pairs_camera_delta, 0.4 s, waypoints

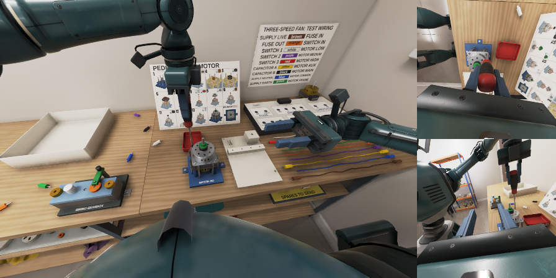R 163 -10 338, -99 12 -12, -16 -70 69, 48. L -62 -83 394, 1 71 71, 3 -71 71, 29. Base. Head -10 45. Camera 472, 0 -71 -71

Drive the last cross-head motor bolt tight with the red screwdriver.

R: position x=+0 y=+0 z=+0 rotation rx=+0.0 ry=-0.1 rz=+0.0 | L: position x=+0 y=+0 z=+4 rotation rx=+0.1 ry=+37.2 rz=+37.4 grip=-29 | base forward=+0 left=+0 turn_left=+0.0 | head pan=+0.1 tilt=+0.0
